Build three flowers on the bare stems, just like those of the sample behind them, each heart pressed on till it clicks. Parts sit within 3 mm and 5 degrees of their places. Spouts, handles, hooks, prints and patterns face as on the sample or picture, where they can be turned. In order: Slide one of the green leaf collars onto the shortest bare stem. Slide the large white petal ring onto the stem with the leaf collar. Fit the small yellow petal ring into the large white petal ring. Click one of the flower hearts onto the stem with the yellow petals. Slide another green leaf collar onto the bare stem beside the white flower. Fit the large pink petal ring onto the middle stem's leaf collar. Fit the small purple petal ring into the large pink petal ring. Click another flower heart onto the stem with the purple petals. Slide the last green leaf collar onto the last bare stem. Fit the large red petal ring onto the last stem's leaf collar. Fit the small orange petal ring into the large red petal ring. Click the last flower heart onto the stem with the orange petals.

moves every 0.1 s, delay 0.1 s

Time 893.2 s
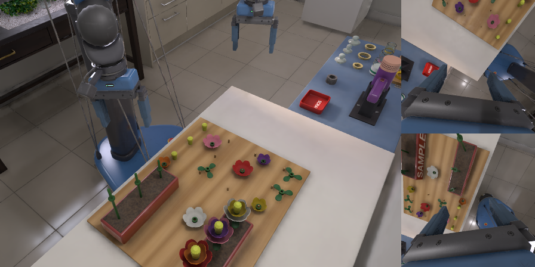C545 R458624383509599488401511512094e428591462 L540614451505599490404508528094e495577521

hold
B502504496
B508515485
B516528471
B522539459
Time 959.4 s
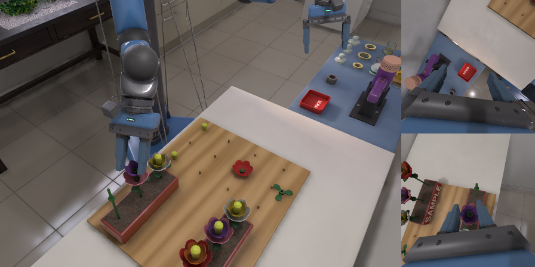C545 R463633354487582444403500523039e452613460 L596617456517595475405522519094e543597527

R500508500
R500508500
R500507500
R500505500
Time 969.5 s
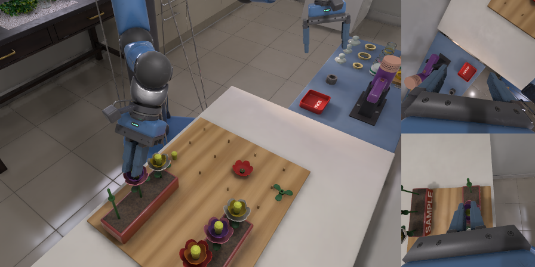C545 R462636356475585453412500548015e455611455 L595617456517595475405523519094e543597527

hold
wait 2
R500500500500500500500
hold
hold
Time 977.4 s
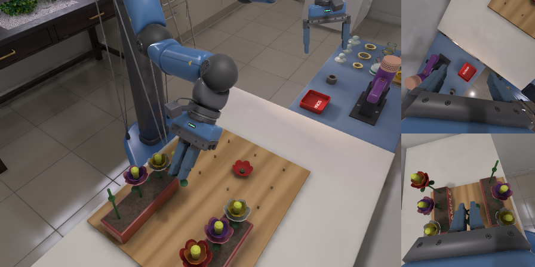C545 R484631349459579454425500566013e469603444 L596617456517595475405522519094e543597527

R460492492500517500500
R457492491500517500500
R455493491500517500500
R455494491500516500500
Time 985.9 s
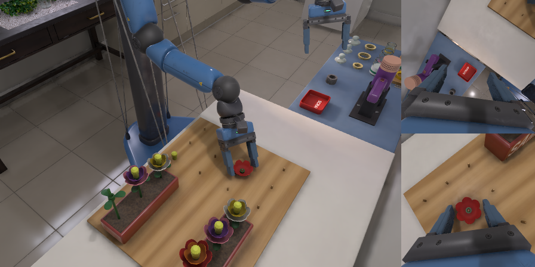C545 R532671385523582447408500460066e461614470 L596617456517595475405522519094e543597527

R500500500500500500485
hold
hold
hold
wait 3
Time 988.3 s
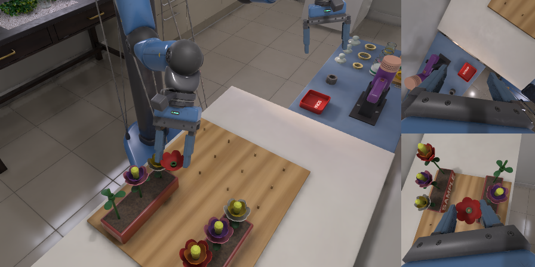C545 R480631357483582446405501531054e459611456 L596617456517595475405522519094e543597527

R456483476500516500500
R456485476500515500500
R456489477500514501500
R458494478500512501500
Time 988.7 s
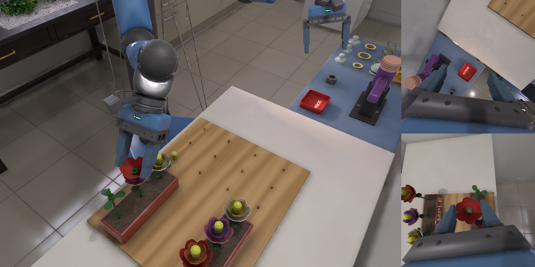C545 R461625347471583452415500552054e457607446 L596617456517595475405522519094e543597527

R470504484500508500500
R483510492500505500500
R493507497
R499502500
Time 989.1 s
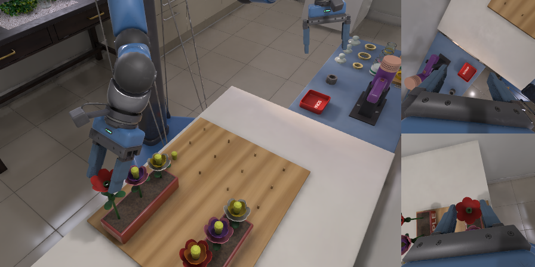C545 R451627342466583455420500560054e455605442 L595617456517595475405523519094e543597527

R501500501499500500500
hold
hold
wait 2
R501502499
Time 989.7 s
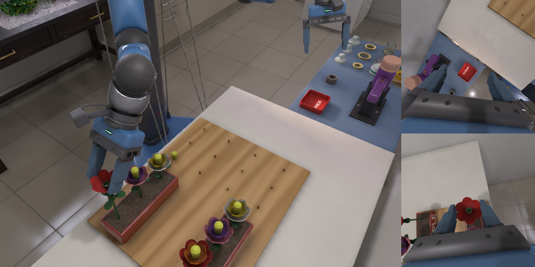C545 R451627342466582454420500560054e455606442 L596617456517595475405522519094e543597527

R501504499
R500505499501500500500
R500507500
R500509500
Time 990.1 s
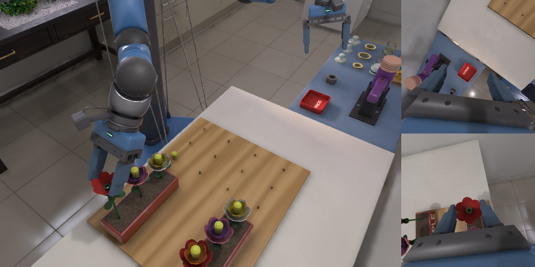C545 R452629341466583455420500560054e455606442 L596617456517595475405522519094e543597527

R500511501
R500510500
R500508500
R500506500
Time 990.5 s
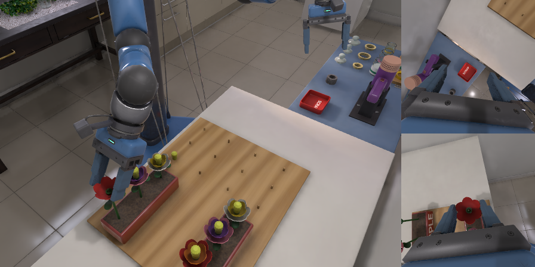C545 R452634342466583455420500560054e455606443 L596617456517595475405522519094e543597527

R500504500
hold
hold
hold
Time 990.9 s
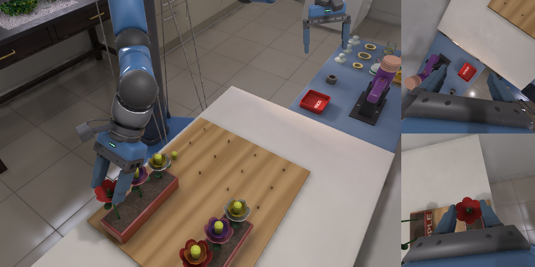C545 R452635342466583455420500560054e455606444 L596617456517595475405522519094e543597527

R500500500500500500509
hold
hold
hold
R500495501
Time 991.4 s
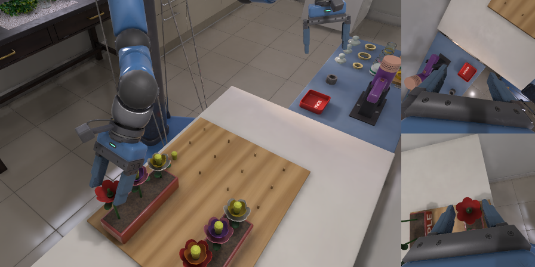C545 R452636341466583455420500560063e455606444 L596617456517595475405522519094e543597527

R500486501
R502480506500498500487
R507479516500496500500
R513485528500493500500
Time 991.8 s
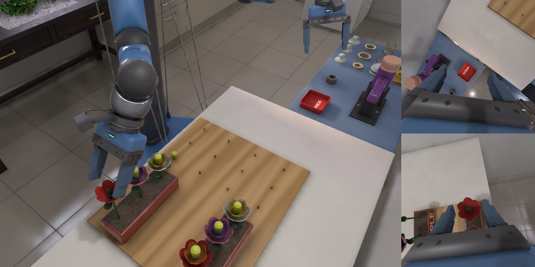C545 R453628345468583454418500557063e455607445 L596617456517595475405522519094e543597527

R517494538500489500500
R519501543501487500500
R519507544501486500500
R519513542501486499500
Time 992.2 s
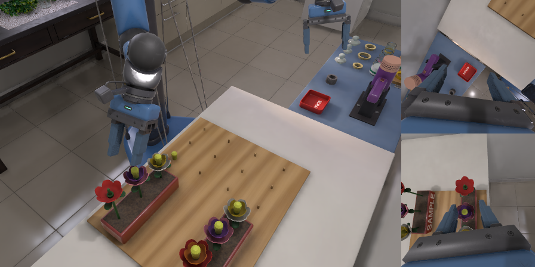C545 R462628363477583449409500541050e453613461 L596617456517595475405522519094e543597527

R519518540501485499500
R518523538501484500500
R517528535501484500500
R514533530502485500500
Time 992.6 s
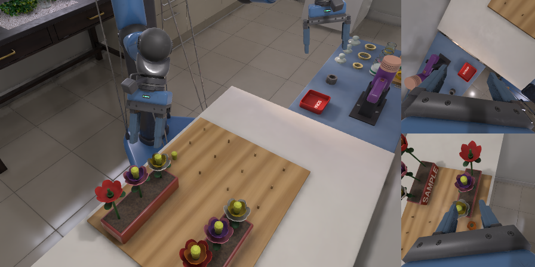C545 R470638380490584446402500518050e447617481 L596617456517595475405522519094e543597527

R512538524502486500500
R509542518501487499500
R506543512500488499500
R503538507500491500500
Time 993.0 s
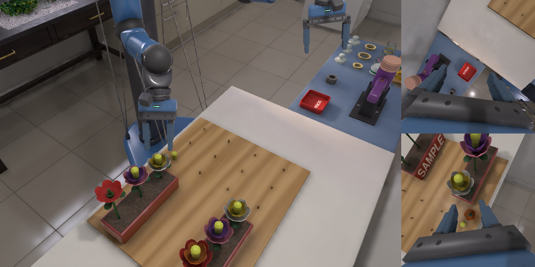C545 R474656388501585447400500498050e443617492 L596617456517595475405522519094e543597527

R502527503501494500500
R501516501
R500506500500499500500
hold
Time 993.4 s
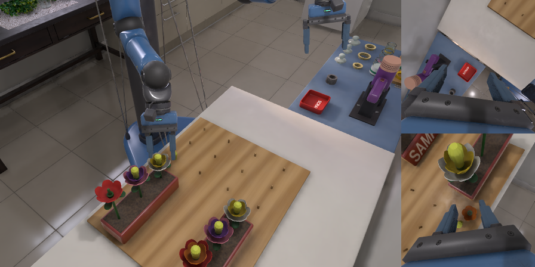C545 R475664389504585448400500492050e442616494 L596617456517595475405522519094e543597527

hold
hold
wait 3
R501506500
R501512500500501499500
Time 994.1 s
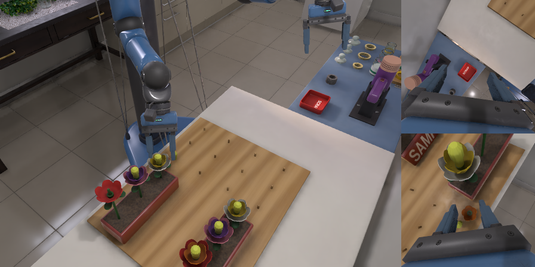C545 R475665389504585447400500492050e442616494 L596617456517595475405522519094e543597527

R500512500
R500509500
R500505500
hold
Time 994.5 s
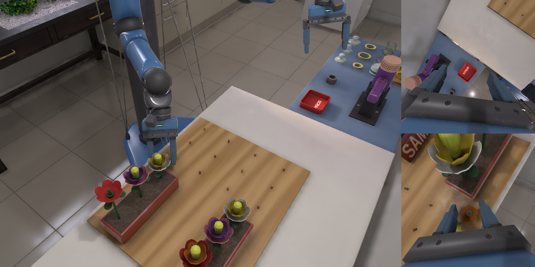C545 R475669389504585447400501493050e442616494 L596617456517595475405522519094e543597527

hold
R500500501500500500486
hold
hold
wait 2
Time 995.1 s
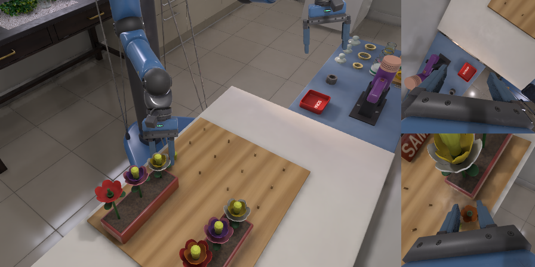C545 R475669389504585447400501493039e442616494 L596617456517595475405522519094e543597527

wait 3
R500492500
R500484500
R499478499499501500500
R499473499500502500500
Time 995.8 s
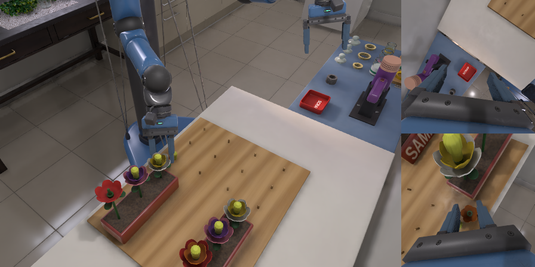C545 R475665389504585447400501493039e442616494 L596617456517595475405522519094e543597527

R499464497500503500500
R497456494500504500500
R495454491500505500500
R493454487500505500500
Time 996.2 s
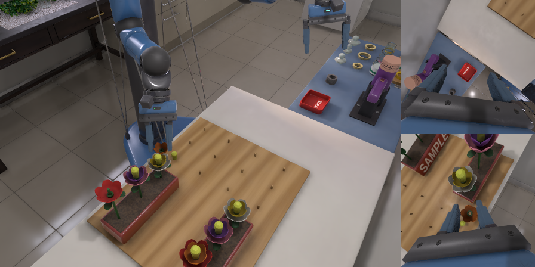C545 R474648387502585447400501498039e444617489 L596617456517595475405522519094e543597527

R491457481501506500500
R489461475501506500500
R486467468500506500500
R483473464500506500500
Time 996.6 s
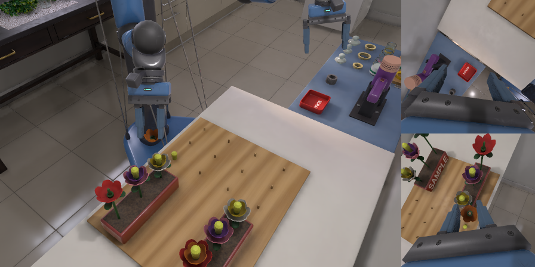C545 R469629378497585447400501507039e449616473 L596617456517595475405522519094e543597527

R481479461500506500500
R481485458500506500500
R480492457500506500500
R480497457500506500500
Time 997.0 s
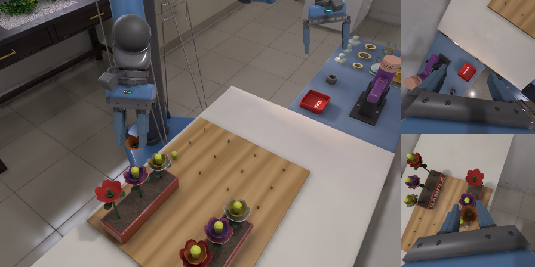C545 R461621359493585448401501516039e451612455 L596617456517595475405523519094e543597527

R480502458500505500500
R482506461499504500500
R487510473499503500500
R493511485
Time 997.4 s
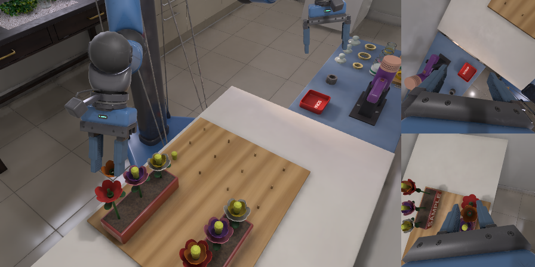C545 R453623342489585449403501523039e450606443 L596617456517595475405522519094e543597527

R497508494
hold
hold
hold
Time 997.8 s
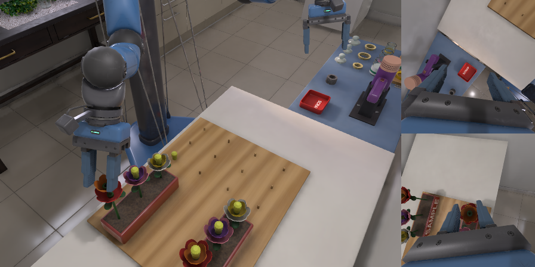C545 R451626339489585449403501524039e450606443 L596617456517595475405522519094e543597527

hold
hold
hold
R501501500500501501500
R502503501
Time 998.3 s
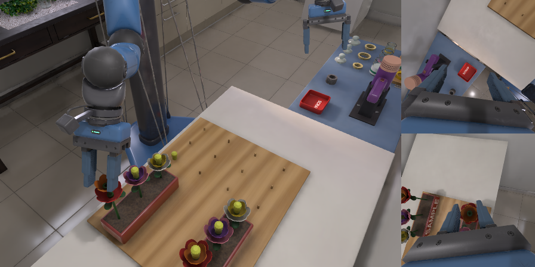C545 R451626339489585449403501524039e450606443 L596617456517595475405522519094e543597527

R501505501
R500507500
R500508500
R500509501
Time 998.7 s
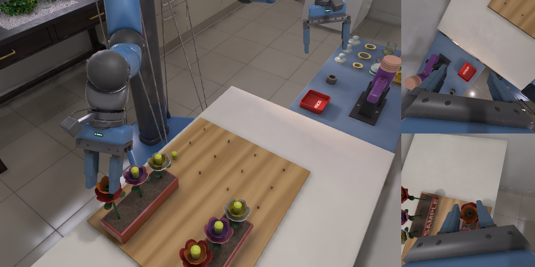C545 R452628339488585449403501524039e450607444 L596617456517595475405522519094e543597527

R500507500
R500505500
hold
hold
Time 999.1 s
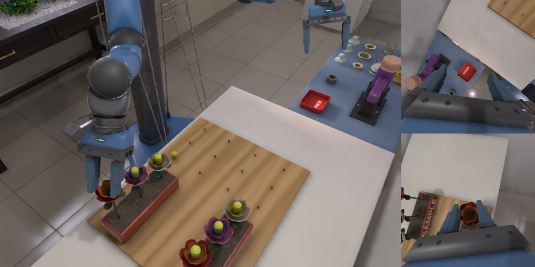C545 R452631339488585449403501524039e450607444 L596617456517595475405522519094e543597527

R500500500
hold
R500500500500500500508
hold
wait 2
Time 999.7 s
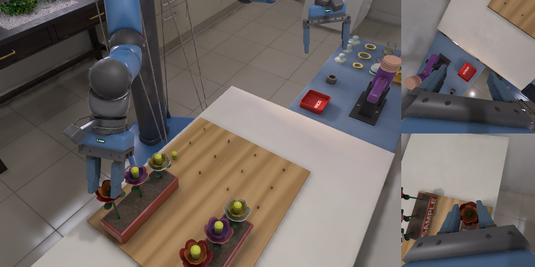C545 R452632339488585449403501524046e450607444 L596617456517595475405522519094e543597527

hold
hold
R500498501
R501491504
R504486509500499500481
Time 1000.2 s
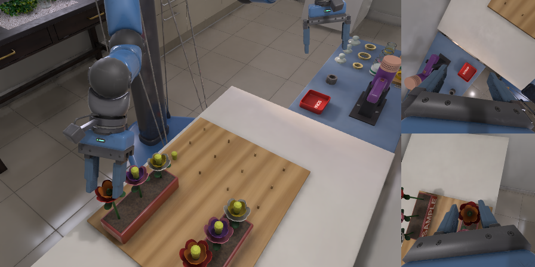C545 R452630340488585449403501524047e450607445 L596617456517595475405522519094e543597527

R511489522
R518497536500498500500
R521505542500498500500
R521509542500498500500
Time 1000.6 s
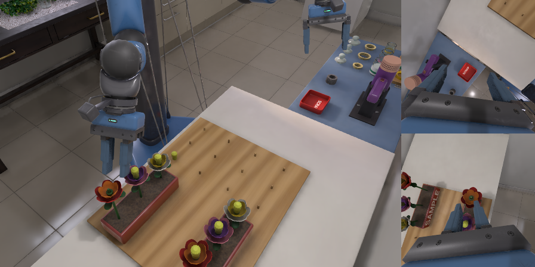C545 R459628353489585448402501522028e451612455 L596617456517595475405522519094e543597527

R521512542500498500500
R521514541500497500500
R520516539
R520518539501497500500
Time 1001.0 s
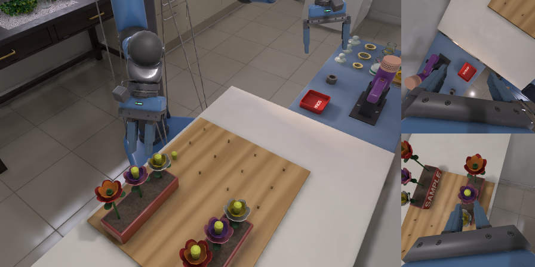C545 R469634372491585448402500518028e450616472 L596617456517595475405522519094e543597527

R519521539501497500500
R518523537500498500500
R518527535500498500500
R516531532500497500500
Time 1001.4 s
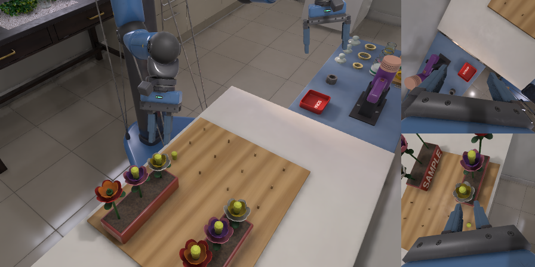C545 R477645388492585448401500515028e445617486 L596617456517595475405522519094e543597527

R513535525500497500500
R510536518
R505530511
R502521505500499500500
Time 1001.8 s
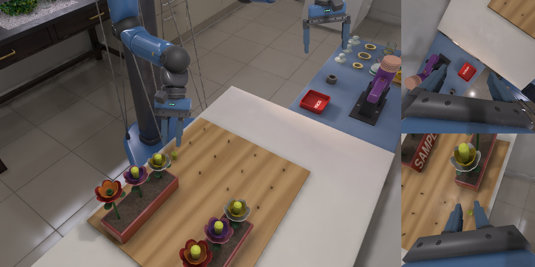C545 R481659397493585447401500512028e440616493 L596617456517595475405522519094e543597527

R501511501
hold
hold
hold
hold
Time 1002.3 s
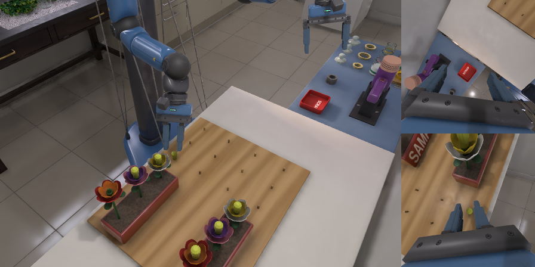C545 R482662397494585447401500511028e440616494 L596617456517595475405522519094e543597527

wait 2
R500505500
R500510499501499499500
R500511499
R500510499
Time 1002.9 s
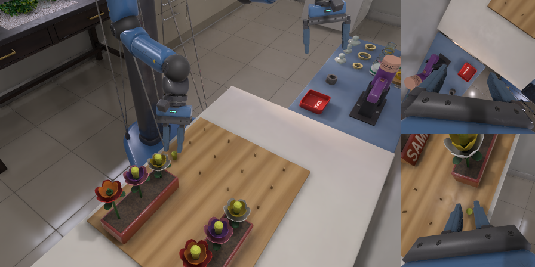C545 R482665397495585448401500511028e440616494 L596617456517595475405522519094e543597527

R500509500
R500507500
R500504501
hold
